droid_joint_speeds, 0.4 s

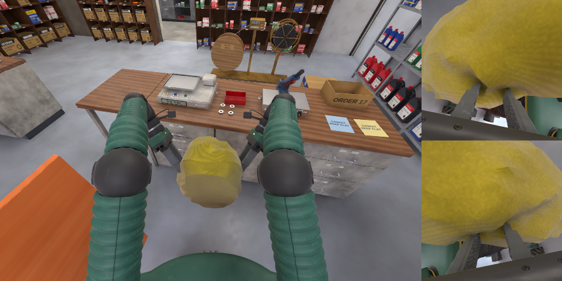R joints -22 40 -44 75 -132 -114 78, 453 -102 990, -44 51 -74, 86 0 -52, 41. L joints -16 37 -36 75 -136 -110 82, 459 112 989, -41 -52 -75, -87 -3 50, 42. Torso joints 510. Base. Head 0 47. Camera 114 2 1497, 68 0 -73, 0 -100 0

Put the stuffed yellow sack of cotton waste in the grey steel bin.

[0.00, 0.00, 0.00, 0.00, 0.00, 0.00, 0.00, 0.64, 0.00, 0.00, 0.00, 0.00, 0.00, 0.00, 0.00, 0.64, 0.000, 0.178, -0.163, 0.522, 0.00, 0.00]
